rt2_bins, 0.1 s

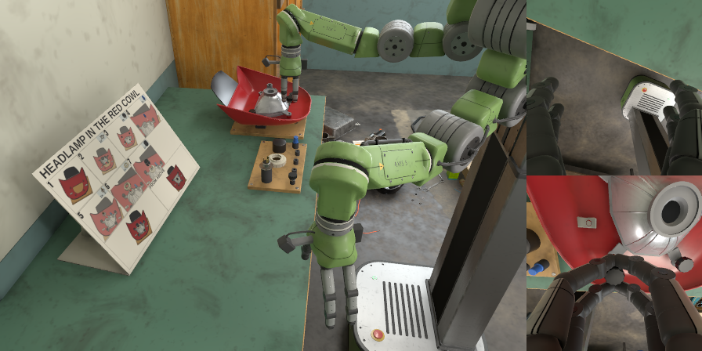R 517 -258 97, 0 0 -100, 9 -100 0, 0, tips 19 -4 146, 18 6 146, -18 5 146, -18 -5 146. L 362 506 126, 0 0 -100, 36 -93 0, 126, tips 18 74 147, 18 -74 147, -18 -74 147, -18 74 147. Base. Camera 386 979 730, 14 -78 -61, -99 -17 -2

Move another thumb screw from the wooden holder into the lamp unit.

0 128 128 128 128 128 128 255 128 128 128 128 128 128 128 128 128 128 128 128 128 128 128 128 128 128 0 128 128 128 128 128 128 128 128 128 128 128 128 128 128 128
